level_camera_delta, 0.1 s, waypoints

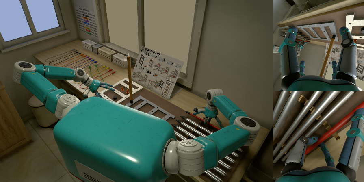R 404 881 818, 0 100 -1, 71 1 71, 5, tips 0 -9 122, 96 0 109, 0 9 123, -97 0 107. L -211 756 966, 75 66 -6, -61 72 34, 126, tips 0 72 123, 73 0 123, 0 -72 123, -73 0 123. Base. Camera 946, -2 61 80, 100 3 0

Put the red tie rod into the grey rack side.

R500490501500500501495t500525479i494500505m500465467r505500504 L501500500501501500500t500500500i500500500m500500500r500500500 B500500501
